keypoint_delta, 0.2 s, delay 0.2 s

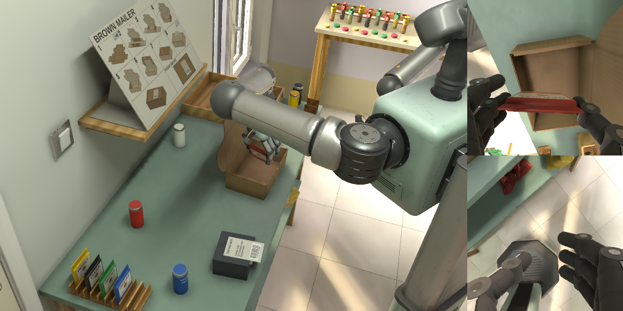R 491 1049 1302, -15 97 20, 82 1 57, 31, tips 0 -25 145, 23 24 147, 0 24 147, -23 23 147. L 130 1032 1300, 3 99 13, -80 -6 59, 70, tips 0 40 147, 23 -54 147, 0 -48 148, -23 -55 147. Base. Camera 2023, 3 63 77, 100 -4 0

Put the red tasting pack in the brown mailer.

R500500500496499497504499502t500500499i500500500m500500500r500500500 L521529582518503492510493534t500495500i500500500m500506500r500500500 B500500500
